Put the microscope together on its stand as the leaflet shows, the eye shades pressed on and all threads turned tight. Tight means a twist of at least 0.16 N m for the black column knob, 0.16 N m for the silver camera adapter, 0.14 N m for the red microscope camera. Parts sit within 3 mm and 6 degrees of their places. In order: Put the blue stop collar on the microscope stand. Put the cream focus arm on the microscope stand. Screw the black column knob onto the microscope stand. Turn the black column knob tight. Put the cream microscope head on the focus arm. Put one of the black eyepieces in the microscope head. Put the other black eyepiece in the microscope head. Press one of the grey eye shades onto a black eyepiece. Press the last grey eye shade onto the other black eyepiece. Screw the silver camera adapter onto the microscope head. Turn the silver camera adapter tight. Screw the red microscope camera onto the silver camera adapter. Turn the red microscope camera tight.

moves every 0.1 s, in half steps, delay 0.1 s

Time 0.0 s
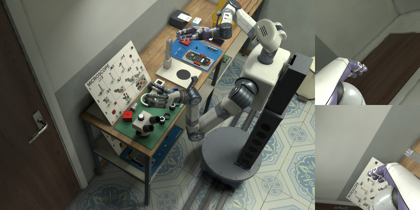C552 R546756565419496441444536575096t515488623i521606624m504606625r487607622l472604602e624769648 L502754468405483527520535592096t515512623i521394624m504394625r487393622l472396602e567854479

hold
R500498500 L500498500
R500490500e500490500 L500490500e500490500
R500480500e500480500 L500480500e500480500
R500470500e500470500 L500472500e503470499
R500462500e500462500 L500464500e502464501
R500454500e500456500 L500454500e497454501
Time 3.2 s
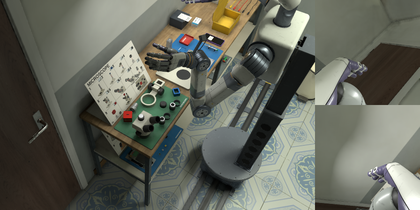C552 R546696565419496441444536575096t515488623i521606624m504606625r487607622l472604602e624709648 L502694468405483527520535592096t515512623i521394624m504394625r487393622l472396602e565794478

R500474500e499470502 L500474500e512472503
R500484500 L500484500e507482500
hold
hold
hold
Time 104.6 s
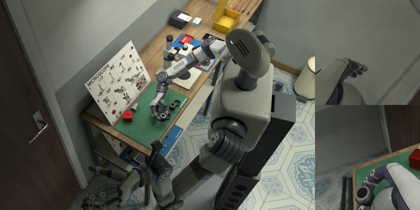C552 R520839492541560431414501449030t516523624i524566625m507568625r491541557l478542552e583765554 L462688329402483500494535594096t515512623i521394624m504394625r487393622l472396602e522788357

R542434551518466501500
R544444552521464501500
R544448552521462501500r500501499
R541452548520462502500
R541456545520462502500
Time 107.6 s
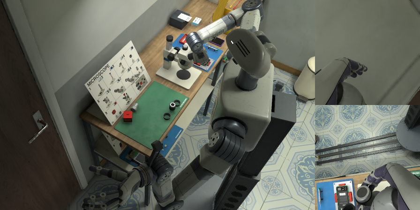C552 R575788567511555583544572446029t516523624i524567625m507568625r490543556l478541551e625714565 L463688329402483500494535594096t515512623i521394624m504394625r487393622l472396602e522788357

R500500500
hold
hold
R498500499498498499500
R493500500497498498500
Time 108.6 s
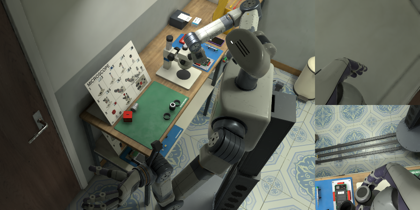C552 R573789568511556582545571446029t516523624i524567625m507568625r490543556l478541551e623716565 L463688329402483500494535594096t515512623i521394624m504394625r487393622l472396602e522788357

R485518510
R483518509
R487514506
R491508504
hold
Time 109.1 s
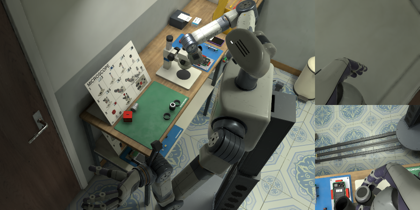C552 R570793570511556582545571446029t517523624i524567625m507568625r490543556l478541551e620718567 L462688329402483500494535594096t515512623i521394624m504394625r487393622l472396602e522788357

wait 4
Rt501524493i498487496m499488496
Rt500508498i499496499m500496499
Rt500499500i500501500m500501500
R499498497t500497500i500503500m500503500
R496486479498502499500t500495500i500505500m500505500
R493476461498506499500t499487500i500516500m500515500r500498503l500500503
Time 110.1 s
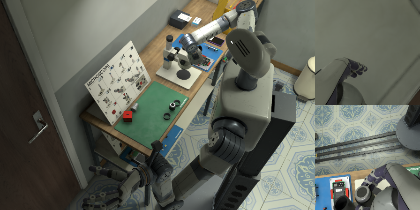C552 R569793570511556582545571446034t517521624i524569626m507570626r490543556l478541551e619718567 L463688329402483500494535594096t515512623i521394624m504394625r487393622l472396602e522788357

R486476450497516498500t499489500i499517499m500512500r500499503l500499503
R481484454492528498500t499494500i499510500r500498506l501498506
R476494458489536498500i499501500m499501500l500499504
R473502463489540498500l500500503
R472508465489540498500i500498500r500500502l500500502
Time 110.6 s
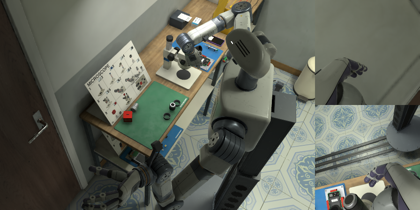C552 R567789560524559577536568436059t516510624i524585625m507584626r490541562l478540556e613722568 L463688328402483500494535594096t515512623i521394624m504394625r487393622l472396602e522788357

R474510466488540500500r500500502e462510505
R474510469488540500500r500500502
R475510471489542503500r500500502l501500501
R478512475489542503500
R479512476488540505500
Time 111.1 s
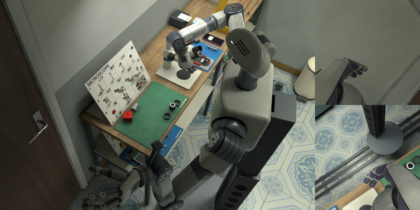C552 R561791551548566558512561422057t515511624i523583626m506583626r490541565l478540558e605725569 L463688329402483500494535594096t515512623i521394624m504394625r487393622l472396602e522788357

R478512478488540505500r500499501l500499501
R478512478490540506500
R478512478490540506500
R480512479491540507500
R481512482491540507500
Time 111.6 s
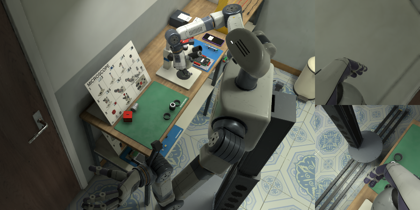C552 R556794544561572533482553417057t515511624i523583626m506583626r490540566l479539560e604726569 L463688329402483500494535594096t515512623i521394624m504394625r487393622l472396602e522788357

R483512481490540508500
R483514481490540508500
R485514482492540509500
R483514481494542510500
R483514481494542510500
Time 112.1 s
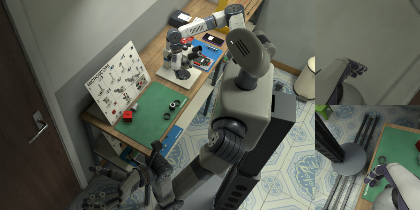C552 R552798538563577506452546425057t515511624i523583626m506583626r490540566l479539560e607725569 L463688329402483500494535594096t515512623i521394624m504394625r487393622l472396602e522788357

R485514482494540510500
R487516483496540511500
R487516483497540512500
R488518481497540512500
R488518481497540512500
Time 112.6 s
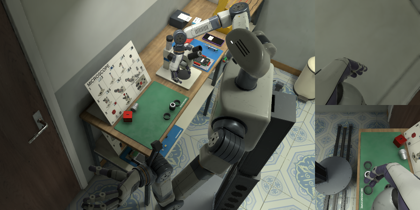C552 R548802533554582483426538445057t515511624i523583626m506583626r490540566l479539560e613722568 L463688329402483500494535594096t515512623i521394624m504394625r487393622l472396602e522788357

R488518481497540512500
R490518482498540511500
R490520482500542512500
R490522482502542513500
R491524483502540513500
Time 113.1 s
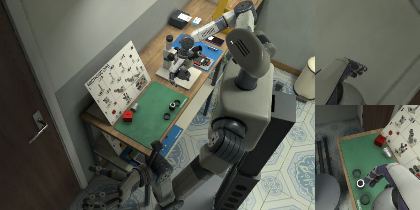C552 R544806528537586465408529473057t515511624i523583626m506583626r490540566l479539560e619719567 L463688329402483500494535594096t515512623i521394624m504394625r487393622l472396602e522788357

R491526483503540511500
R492528486503540511500
R494528487503538511500
R495526488504534509500
R497524489505530508500
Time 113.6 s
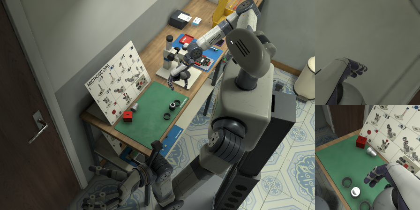C552 R542812524518589459402521503057t515511624i523583626m506583626r490540566l479539560e621718566 L463688329402483500494535594096t515512623i521394624m504394625r487393622l472396602e522788357

R498524492505530508500
R499526495505528508500
R499528495505530508500
R497530494507534509500
R496534491507538509500
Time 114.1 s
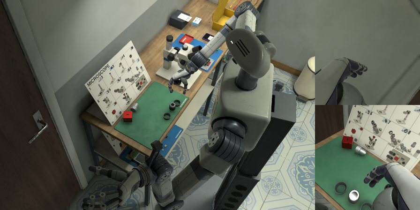C552 R541819522501592460406514530057t515511624i523583626m506583626r490540566l479539560e619720567 L463688329402483500494535594096t515512623i521394624m504394625r487393622l472396602e522788357

R493538491508540510500
R493542489509540508500
R493544489509540508500e448560502
R493546489509538505500e441564498
R490548489509532505500
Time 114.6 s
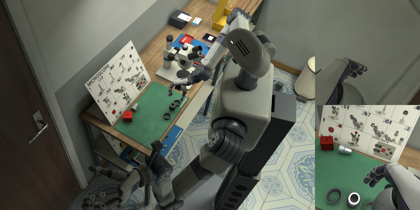C552 R539829519482593469420505559057t515511624i523583626m506583626r490540566l479539560e611731568 L463688329402483500494535594096t515512623i521394624m504394625r487393622l472396602e522788357

R493542489507526504500
R497524494
hold
hold
hold
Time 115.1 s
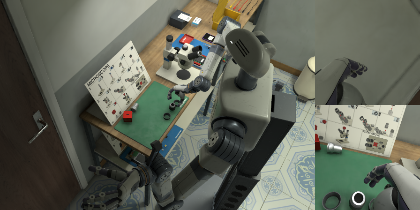C552 R537836518475594476431500573057t515511624i523583626m506583626r490540566l479539560e602742566 L462688329402483500494535594096t515512623i521394624m504394625r487393622l472396602e522788357

R498516496
R492530493
R491540492
R491538492
R494532494
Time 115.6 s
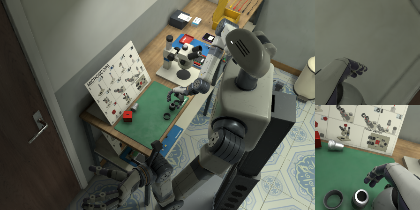C552 R536841517475594476431500573057t515511624i523583626m506583626r490540566l479539560e600745565 L462688329402483500494535594096t515512623i521394624m504394625r487393622l472396602e522788357

R496522495
R498512496
R498506499501500498500
hold
hold
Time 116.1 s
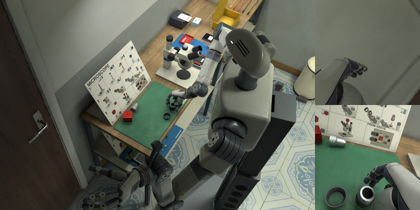C552 R535846516475594477431500573057t515511624i523583626m506583626r490540566l479539560e597749564 L463688329402483500494535594096t515512623i521394624m504394625r487393622l472396602e522788357

hold
Rt500505500i500495500m500495500
hold
Rt500505500i500495500m500494500
Rt500504500i500495500m500494500
Rt500504500i500495500m500494500
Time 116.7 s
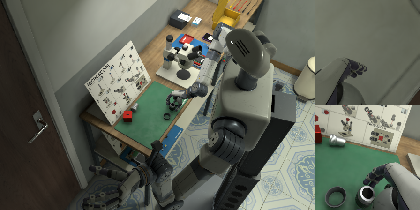C552 R535846516475594477431500573048t515515624i523578626m506578626r490540566l479539560e597749564 L463688329402483500494535594096t515512623i521394624m504394625r487393622l472396602e522788357

Rt499504500i500495500m500494500
Rt499504500i500495500m500494500
Rt500504500i500495500m500494500
Rt500504500i500494500m500494500
Rt500504500i500494500m500500499
